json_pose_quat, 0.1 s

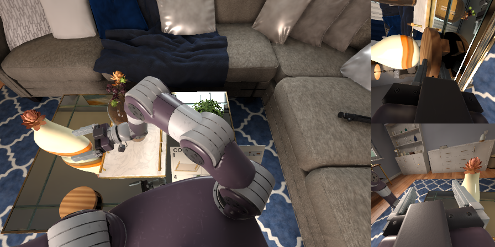R 388 272 395, 1 100 -4, 100 -1 1, 94. L 223 452 46, 87 -29 -39, -37 12 -92, 30. Base. Camera 7 -18 979, 51 -16 -84, -30 -95 0
{"right": {"position": [0.388, 0.272, 0.395], "rotation": [0.484, -0.511, -0.511, -0.494], "gripper": 0.094}, "left": {"position": [0.223, 0.452, 0.046], "rotation": [0.322, -0.488, 0.675, -0.449], "gripper": 0.030}, "base": [0.000, 0.000, 0.000]}

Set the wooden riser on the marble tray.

{"left": {"position": [0.223, 0.453, 0.049], "rotation": [0.318, -0.491, 0.679, -0.444], "gripper": 0.021}}
